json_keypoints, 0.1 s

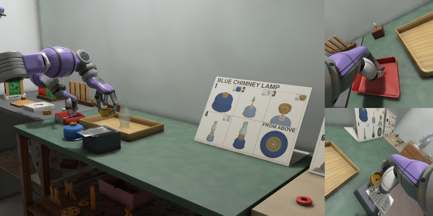R 671 -250 152, 2 2 -100, 73 -68 1, 44, tips 16 15 124, 23 74 125, 7 75 125, -11 43 56. L 554 179 33, 7 -8 -99, -72 -69 0, 0, tips 16 -38 124, 16 -58 125, 6 -45 62, -10 -43 56. Base. Camera 484 -1656 482, 28 93 -22, 96 -29 0
{"right": {"points": [668.3, -251.9, 271.8, 647.5, -228.1, 151.7, 694.6, -272.1, 152.0], "thumb": [15.7, 15.1, 124.4], "index": [23.3, 74.0, 125.4], "middle": [7.1, 75.2, 125.1], "ring": [-10.7, 43.3, 55.8]}, "left": {"points": [545.5, 188.3, 152.6, 547.2, 171.8, 33.4, 561.6, 185.7, 33.3], "thumb": [16.0, -37.8, 123.7], "index": [15.9, -57.8, 124.9], "middle": [6.5, -45.1, 62.2], "ring": [-10.1, -43.4, 56.1]}, "base": [0.0, 0.0, 0.000]}

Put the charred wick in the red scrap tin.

{"right": {"points": [668.3, -251.9, 272.2, 652.8, -233.0, 152.1, 689.2, -267.0, 152.4], "thumb": [16.7, 29.7, 122.4], "index": [22.3, 68.0, 124.4], "middle": [7.2, 68.0, 123.1], "ring": [-10.7, 43.4, 55.8]}, "left": {"points": [548.5, 185.0, 145.6, 550.5, 168.4, 26.4, 564.9, 182.2, 26.3], "thumb": [17.1, -47.0, 121.3], "index": [16.9, -47.9, 121.7], "middle": [6.5, -45.1, 62.1], "ring": [-10.1, -43.5, 56.1]}, "base": [0.0, -0.2, 0.000]}
